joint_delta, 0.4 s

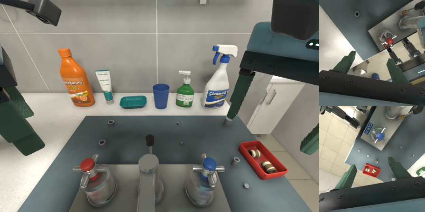R joints 148 37 -70 114 -54 111 -48, 358 -152 232, 0 1 -100, 71 71 1, 80. L joints 149 44 -71 116 -53 113 -141, 356 190 231, 1 0 -100, -70 -71 -1, 80. Torso joints 352. Base. Camera 221 0 360, 82 0 -58, 0 -100 0

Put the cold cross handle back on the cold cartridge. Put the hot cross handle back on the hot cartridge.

done
